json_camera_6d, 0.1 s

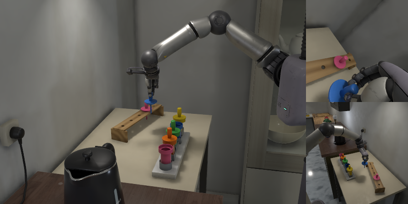R -10 -35 1462, 1 94 34, 13 -34 93, 11, tips 13 27 104, 21 50 105, 5 50 105, -8 35 48. Base. Camera 658, -2 -94 -34
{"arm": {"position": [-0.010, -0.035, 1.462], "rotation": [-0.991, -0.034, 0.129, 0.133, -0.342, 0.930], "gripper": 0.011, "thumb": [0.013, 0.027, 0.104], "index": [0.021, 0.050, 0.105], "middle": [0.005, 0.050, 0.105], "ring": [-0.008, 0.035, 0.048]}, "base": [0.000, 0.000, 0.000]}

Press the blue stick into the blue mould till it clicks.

{"arm": {"position": [0.035, -0.028, 1.404], "rotation": [-0.978, -0.056, 0.203, 0.210, -0.337, 0.918], "gripper": 0.000, "thumb": [0.014, 0.037, 0.101], "index": [0.019, 0.045, 0.104], "middle": [0.005, 0.045, 0.103], "ring": [-0.008, 0.035, 0.048]}, "base": [0.000, 0.000, 0.000]}
